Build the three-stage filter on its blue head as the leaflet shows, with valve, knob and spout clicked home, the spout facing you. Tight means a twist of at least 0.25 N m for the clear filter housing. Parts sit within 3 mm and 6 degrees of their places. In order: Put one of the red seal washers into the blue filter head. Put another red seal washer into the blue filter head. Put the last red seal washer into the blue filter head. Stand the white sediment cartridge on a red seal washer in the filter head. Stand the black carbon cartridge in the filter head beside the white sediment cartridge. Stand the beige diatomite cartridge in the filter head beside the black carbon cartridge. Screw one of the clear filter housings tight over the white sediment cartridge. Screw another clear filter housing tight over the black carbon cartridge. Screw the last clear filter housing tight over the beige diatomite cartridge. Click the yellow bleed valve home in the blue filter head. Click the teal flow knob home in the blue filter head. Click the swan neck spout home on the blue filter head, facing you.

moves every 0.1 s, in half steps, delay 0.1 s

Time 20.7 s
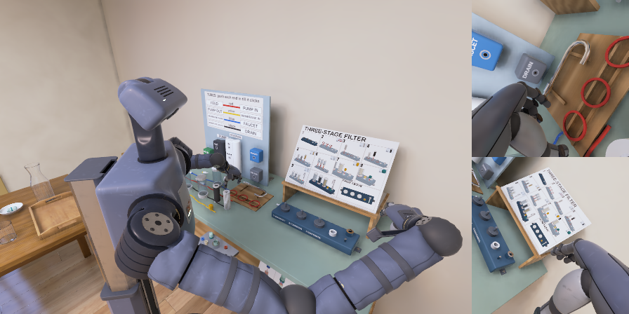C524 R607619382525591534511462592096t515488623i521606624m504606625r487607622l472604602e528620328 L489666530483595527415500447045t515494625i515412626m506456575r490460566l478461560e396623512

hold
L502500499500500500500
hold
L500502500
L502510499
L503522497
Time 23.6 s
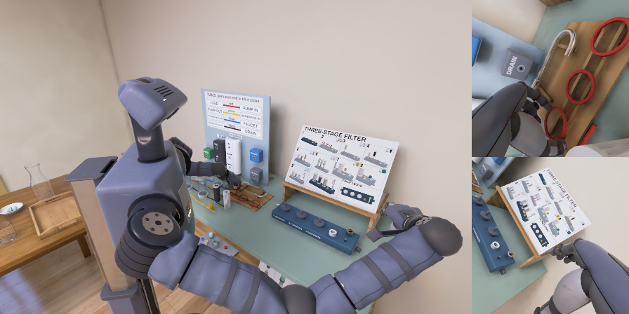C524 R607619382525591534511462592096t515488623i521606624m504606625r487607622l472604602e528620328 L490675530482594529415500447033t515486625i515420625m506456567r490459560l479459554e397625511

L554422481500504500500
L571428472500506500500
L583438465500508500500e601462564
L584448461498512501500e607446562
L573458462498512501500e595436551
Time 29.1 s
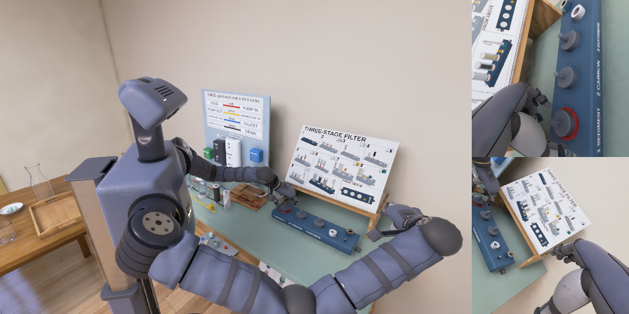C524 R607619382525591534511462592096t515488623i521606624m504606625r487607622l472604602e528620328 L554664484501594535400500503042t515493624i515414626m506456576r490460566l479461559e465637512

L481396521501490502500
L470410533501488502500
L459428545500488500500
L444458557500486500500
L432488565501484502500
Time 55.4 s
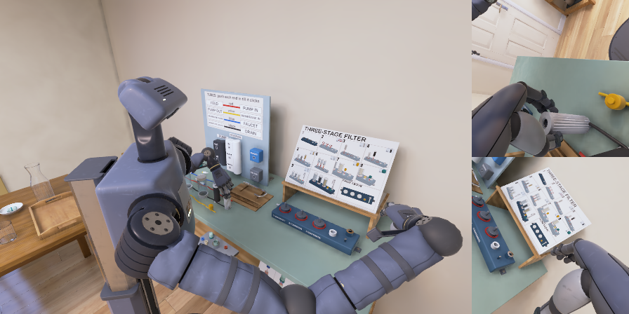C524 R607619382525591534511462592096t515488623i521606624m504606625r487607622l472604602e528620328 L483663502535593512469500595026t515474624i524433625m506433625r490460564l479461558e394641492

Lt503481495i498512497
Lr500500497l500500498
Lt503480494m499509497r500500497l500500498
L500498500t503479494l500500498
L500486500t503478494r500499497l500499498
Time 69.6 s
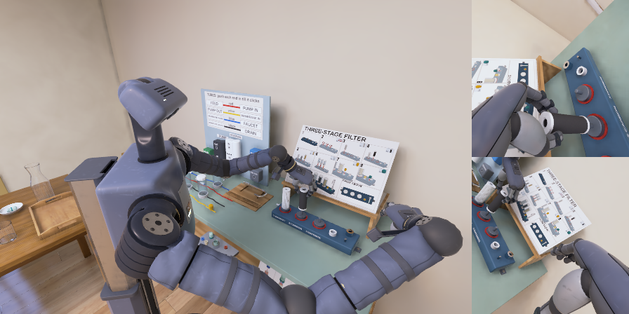C524 R607619382525591534511462592096t515488623i521606624m504606625r487607622l472604602e528620328 L569642469516595528410502543025t515474624i523433626m506434625r490457556l478458551e483630508

L500516500
L500516500
L499518498
L499522498
L500524500
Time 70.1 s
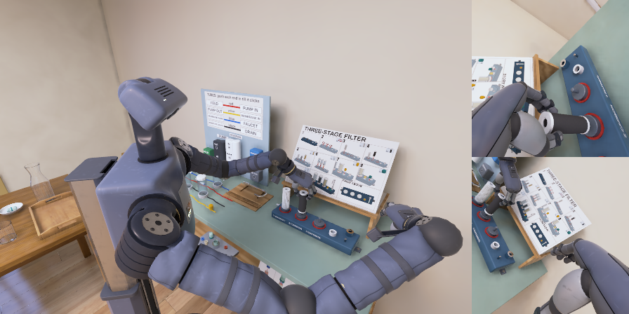C524 R607619382525591534511462592096t515488623i521606624m504606625r487607622l472604602e528620328 L569646469515595528410502544025t515474624i523433626m506434625r490457556l478458551e481631508

L500522500
L500514500502500499500
hold
Lt502475492m500510497
hold
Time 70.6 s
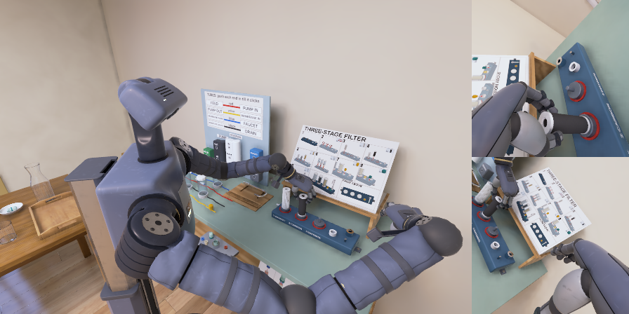C524 R607619382525591534511462592096t515488623i521606624m504606625r487607622l472604602e528620328 L569650469516594529410502544025t515474624i523433626m506434625r490457556l478458551e479633508

L498500501t502477493i499514496m500509497
Lt501489498i499506499m500504499
Lt501500500i500499500m499500500
Lt500502500i499498500m500498500
Lt500503500i500497500m500497500
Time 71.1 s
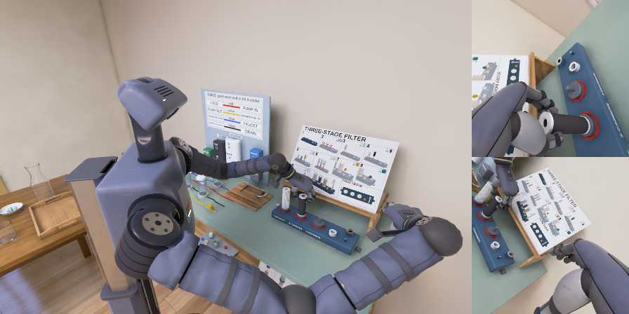C524 R607619382525591534511462592096t515488623i521606624m504606625r487607622l472604602e528620328 L569650469516594529410502544028t515475624i524432626m506433625r490457556l478458551e479633508

Lt500503500i500496500m500496500
Lt500509500i500491500m500491500r500501502l500501502
Lt500507500r500500504l500501503
Lt500505500r500501504
Li500499499r500502506l501502505
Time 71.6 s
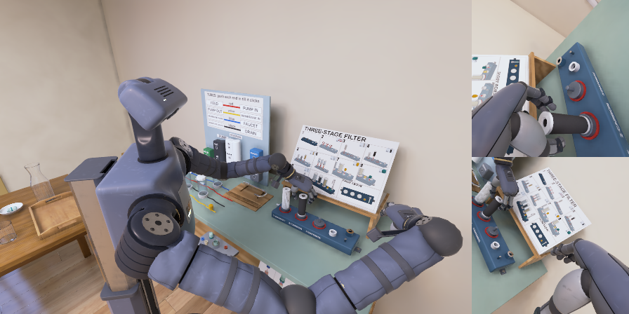C524 R607619382525591534511462592096t515488623i521606624m504606625r487607622l472604602e528620328 L569650469516594529410502544045t515483624i523423626m506423625r490457559l478459553e479633508

Lr500501504l501501504
Lr500500503l500500503
Lr500500502l500500502
Lr500501503
hold
Ll501500501
L500486500
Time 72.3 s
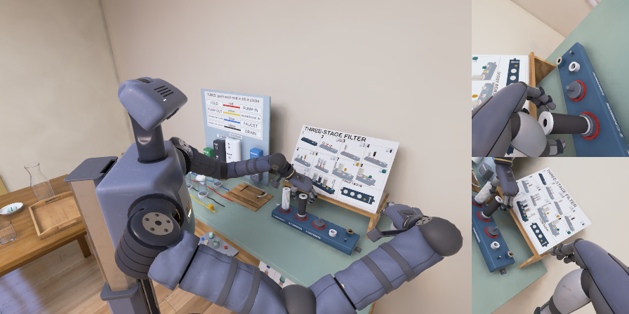C524 R607619382525591534511462592096t515488623i521606624m504606625r487607622l472604602e528620328 L569650469516594529410502544046t515484624i523423625m506423625r490460566l478461559e479633508

L499468498
L498438494
L493412488t500501500i500499500m500499500
L480402485
L466406484
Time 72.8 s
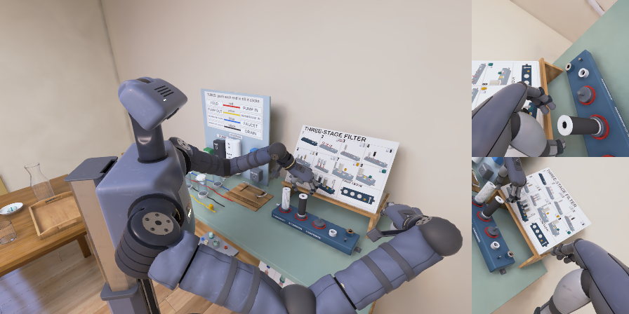C524 R607619382525591534511462592096t515488623i521606624m504606625r487607622l472604602e528620328 L568635468516594529410502544047t515484624i523422625m506422625r490460566l479461559e484629508

L452426499
L439450520
L430472551500498503500
L428484573500496503500
L433492588500492500500
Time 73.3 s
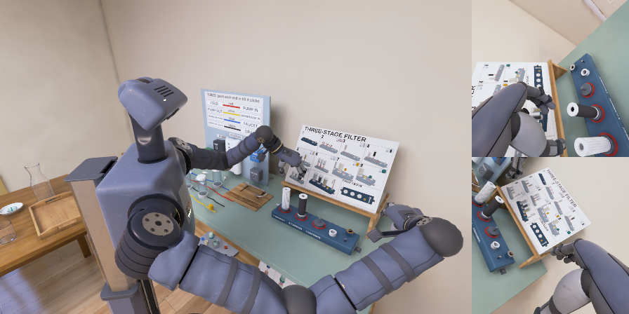C524 R607619382525591534511462592096t515488623i521606624m504606625r487607622l472604602e528620328 L553621473515594529410502543048t515485624i523422625m506422625r490460566l479461559e482623514

L436496592500490500500
L439496593501490502500
L442498593501488502500e393468543
L442498593503486500500e388470534
L442500593503484500500e400480518
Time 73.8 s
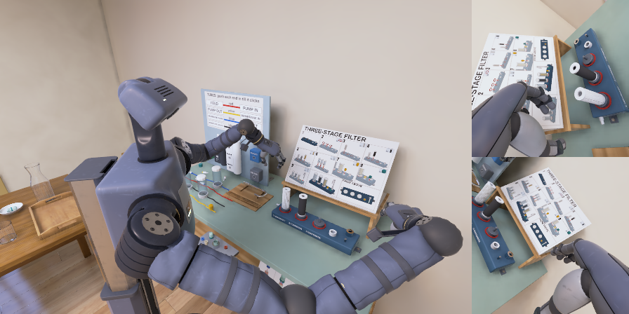C524 R607619382525591534511462592096t515488623i521606624m504606625r487607622l472604602e528620328 L537620497513594531406502534048t515485624i523422625m506422625r490460566l479461559e455616528

L441498591503482500500e418510501
L441500591501480502500e437540484
L438502591503478500500
L436504592503476500500
L432506591503476503500
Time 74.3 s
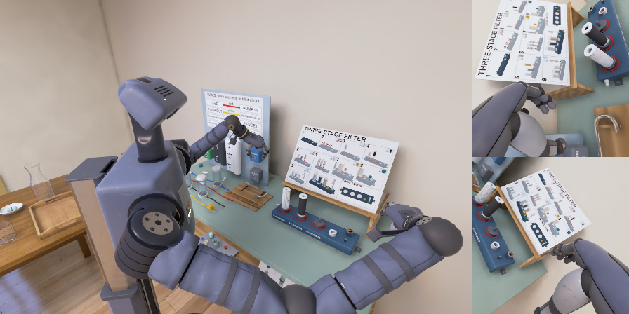C524 R607619382525591534511462592096t515488623i521606624m504606625r487607622l472604602e528620328 L521619522508594534402502518048t515485624i523422625m506422625r490460566l479461559e434621527

L431506589503474503500
L428506586504474502500
L426506583504472502500
L423506580503472503500
L421508577501472502500
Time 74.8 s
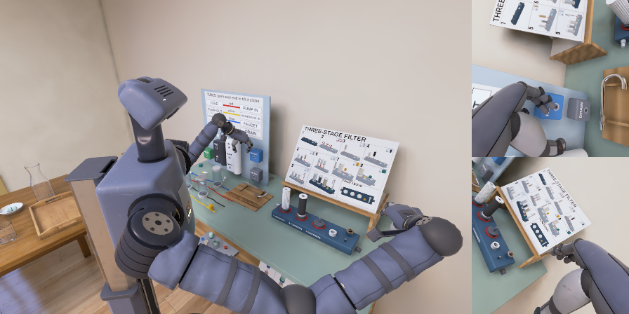C524 R607619382525591534511462592096t515488623i521606624m504606625r487607622l472604602e528620328 L502620545499593537400501495048t515485624i523422625m506422625r490460566l479461559e425631520

L418510574501472502500
L414512569503472503500
L412512566503474503500
L409512563504476502500
L407512557501476502500
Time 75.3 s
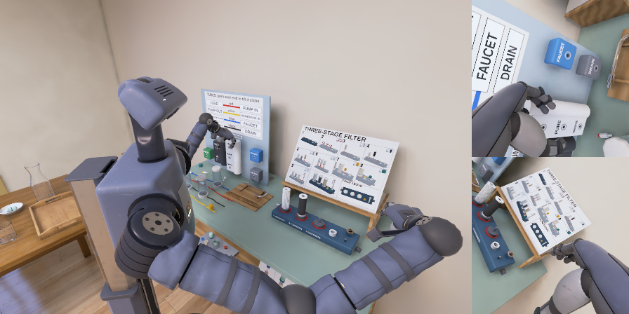C524 R607619382525591534511462592096t515488623i521606624m504606625r487607622l472604602e528620328 L479622563489592538404501471048t515485624i523422625m506422625r490460566l479461559e418636514

L404514554501478502500
L402514548503480503500
L401516544503480503500
L399516538501482502500
L396518532501482502500
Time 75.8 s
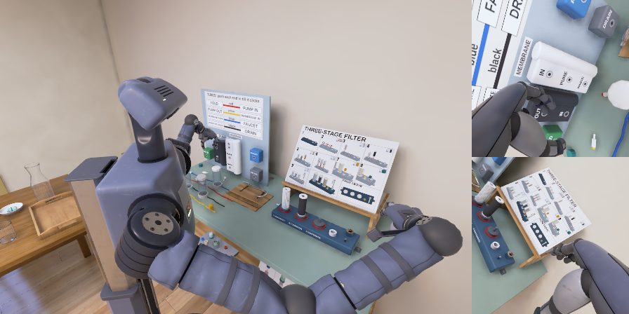C524 R607619382525591534511462592096t515488623i521606624m504606625r487607622l472604602e528620328 L453626577481591536411500454048t515485624i523422625m506422625r490460566l479461559e412640508

L394520523503484503500
L395522515501486502500
L395526502501488502500
L396532488501490502500
L405538470501490502500
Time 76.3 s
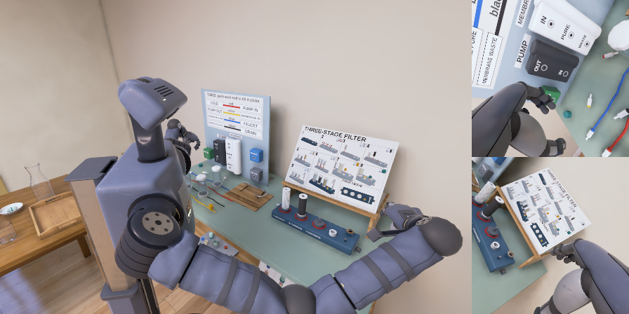C524 R607619382525591534511462592096t515488623i521606624m504606625r487607622l472604602e528620328 L425632580476591534418500443048t515485624i523422625m506422625r490460566l479461559e405643500

L413544455501490502500
L428556445501492502500
L443568444501492502500
L464564457
L485552476498496501500
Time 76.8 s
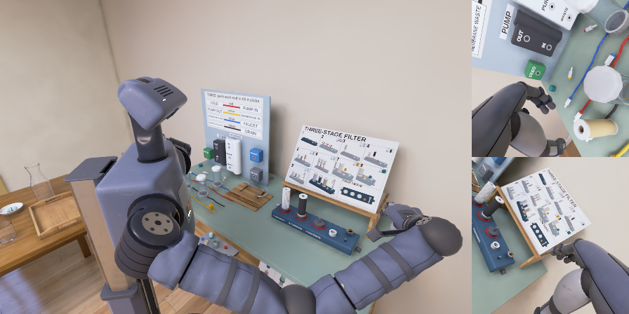C524 R607619382525591534511462592096t515488623i521606624m504606625r487607622l472604602e528620328 L405647568473590533423500436048t515485624i523422625m506422625r490460566l479461559e400651481

L498532491
L500514497500498500500
hold
hold
L498510501
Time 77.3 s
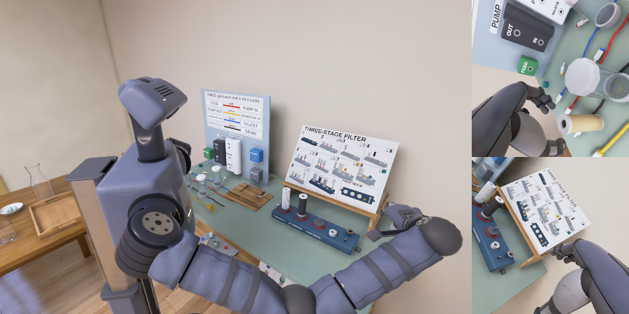C524 R607619382525591534511462592096t515488623i521606624m504606625r487607622l472604602e528620328 L404652566472590533424500435048t515485624i523422625m506422625r490460566l479461559e401655474

L498524504
L498538504
L498542501
L500536500
L500526500
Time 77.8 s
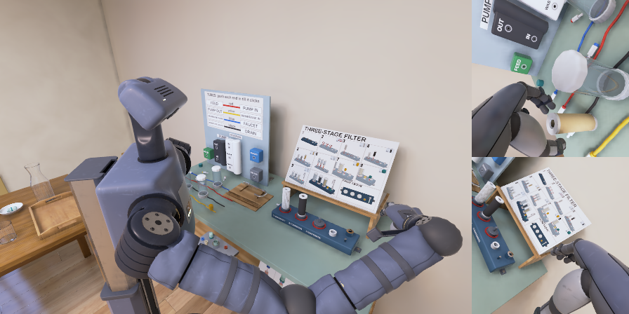C524 R607619382525591534511462592096t515488623i521606624m504606625r487607622l472604602e528620328 L403660567472590533424500435048t515485624i523422625m506422625r490460566l479461559e403656472

L500512500
hold
hold
Lt500495500i500504500m500504500
Lt500488500i500512500m500512500
Lt500488500m500512500
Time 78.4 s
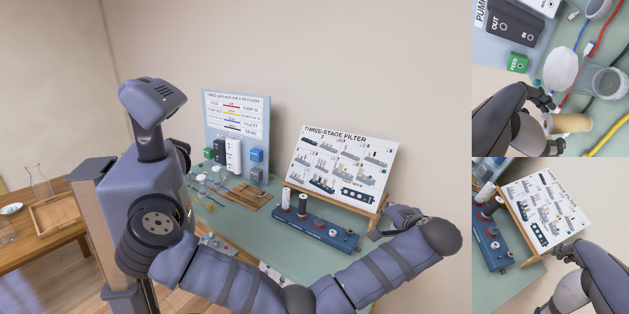C524 R607619382525591534511462592096t515488623i521606624m504606625r487607622l472604602e528620328 L403663567472590533424500435044t515483624i523424625m506424625r490460566l479461559e404657470

Lt500489500i500511500m500511500
Lt500498499i500500499m500501499
Lt501489497i499503499m500503498r500500498l500500498
Lt502479493i499507497m499507496r500500497
Lt502476492i499511497m499510496l500500497
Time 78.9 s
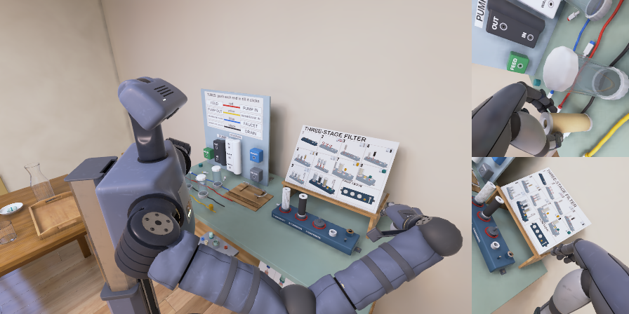C524 R607619382525591534511462592096t515488623i521606624m504606625r487607622l472604602e528620328 L403663567472590533424500435027t515474624i523431625m507433625r490460565l479461559e404657470

Lt502477493i499514497m499512496r500500497
Lr500500497l501499498
Lr500500497l501499498
Lr500500497l501499498
hold
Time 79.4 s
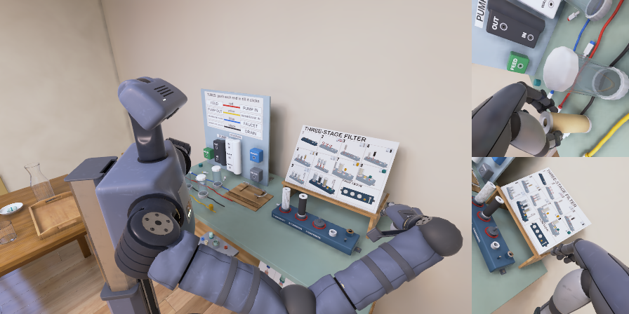C524 R607619382525591534511462592096t515488623i521606624m504606625r487607622l472604602e528620328 L403663567472590533424500435025t515473624i524432625m506434625r490460561l479460555e404657470

L500498500r500500497l500500498
L502486499498502501500e501498510
L506470501500504500500r500499497l500500498
L517450502500508500500
L533436499500510500500
L556426498500512500500r499499499l500499499
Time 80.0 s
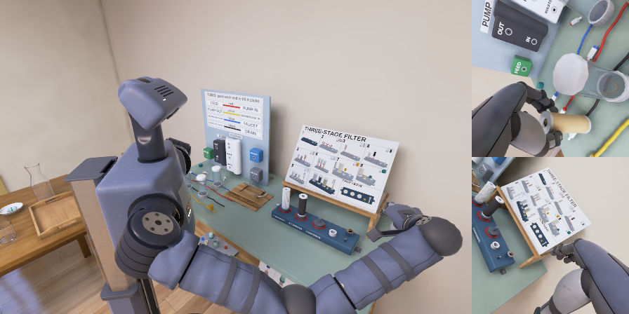C524 R607619382525591534511462592096t515488623i521606624m504606625r487607622l472604602e528620328 L405657567473590533422500437025t515473624i524433625m506434625r491459557l479459552e403656473

L576428497499514498500
L587434495499516498500e511484554
L596442493499516498500i497513496r500498499e521486553
L600450492499516498500e518484550
L602456488499516498500e496474545
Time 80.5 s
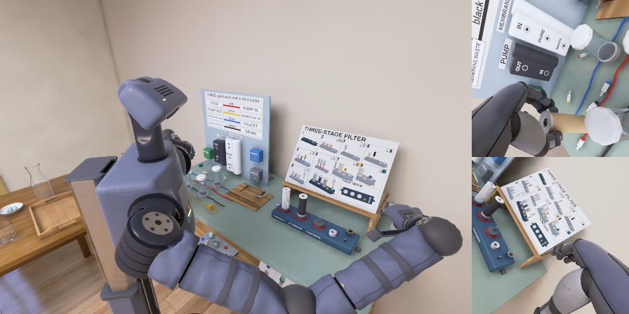C524 R607619382525591534511462592096t515488623i521606624m504606625r487607622l472604602e528620328 L425639566478591536415500448025t515473624i524433625m506434625r490458556l478458551e403651486

L602460485499516498500e495472544
L602464482499516498500e517480548
L604468481500516497500e542488551
L607470481502516499500e545488551
L606472477500518500500
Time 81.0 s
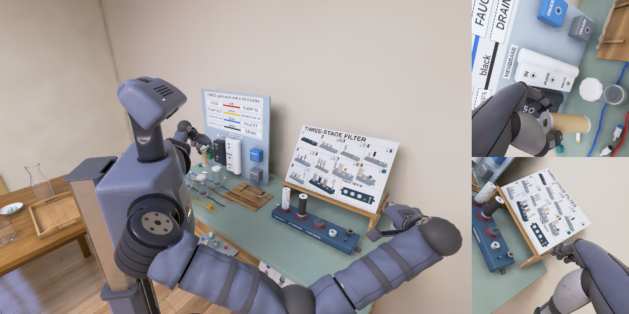C524 R607619382525591534511462592096t515488623i521606624m504606625r487607622l472604602e528620328 L452629562484591538408500461025t515473624i523432625m505434625r490457556l478458551e407646499

L605474472499518498500
L602474469499518498500
L604476468499518498500
L603480464499518498500
L603482461500520497500
